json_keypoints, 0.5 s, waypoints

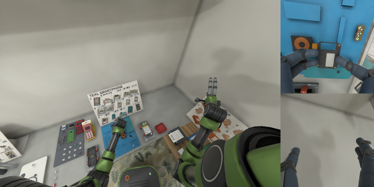R 501 -539 1274, 87 -46 19, -3 34 94, 126, tips 0 -75 146, 12 74 147, -12 74 147. L 520 120 802, 3 1 -100, 96 29 3, 35, tips 0 26 129, 12 -26 130, -12 -26 130. Base. Camera 112 -12 1707, 67 -9 -73, -13 -99 0
{"right": {"points": [396.6, -483.5, 1250.3, 502.8, -563.6, 1205.1, 498.4, -513.7, 1342.3], "thumb": [0.0, -74.9, 145.6], "index": [11.5, 73.7, 146.7], "middle": [-11.5, 73.7, 146.7]}, "left": {"points": [516.8, 117.9, 921.8, 546.3, 127.6, 802.6, 493.7, 111.6, 801.0], "thumb": [0.0, 26.1, 128.9], "index": [11.5, -26.1, 130.4], "middle": [-11.5, -25.9, 130.4]}, "base": [0.0, 0.0, 0.000]}

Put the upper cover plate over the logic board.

{"right": {"points": [396.4, -484.1, 1250.1, 502.7, -564.1, 1205.0, 498.3, -514.0, 1342.2], "thumb": [0.0, -74.8, 145.6], "index": [11.5, 73.6, 146.8], "middle": [-11.5, 73.6, 146.7]}, "left": {"points": [521.8, -41.1, 922.0, 543.0, -34.5, 802.4, 504.8, -46.0, 801.7], "thumb": [0.0, 23.7, 128.2], "index": [11.5, -23.1, 129.4], "middle": [-11.5, -23.9, 130.4]}, "base": [0.0, 0.1, 0.000]}
